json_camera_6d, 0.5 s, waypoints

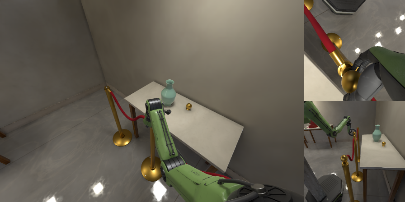R 7 114 770, 14 -4 99, -43 90 10, 59, tips 15 10 124, 23 83 125, 6 84 125, -10 40 66. Base. Camera 1547, 0 -74 -67
{"arm": {"position": [0.007, 0.114, 0.770], "rotation": [0.893, 0.436, -0.112, -0.427, 0.899, 0.098], "gripper": 0.059, "thumb": [0.015, 0.010, 0.124], "index": [0.023, 0.083, 0.125], "middle": [0.006, 0.084, 0.125], "ring": [-0.010, 0.040, 0.066]}, "base": [0.000, 0.000, 0.000]}

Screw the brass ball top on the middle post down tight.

{"arm": {"position": [0.008, 0.113, 0.769], "rotation": [0.996, -0.042, 0.085, 0.057, 0.982, -0.179], "gripper": 0.059, "thumb": [0.015, 0.010, 0.124], "index": [0.023, 0.083, 0.125], "middle": [0.006, 0.084, 0.125], "ring": [-0.010, 0.040, 0.066]}, "base": [0.000, 0.000, 0.000]}
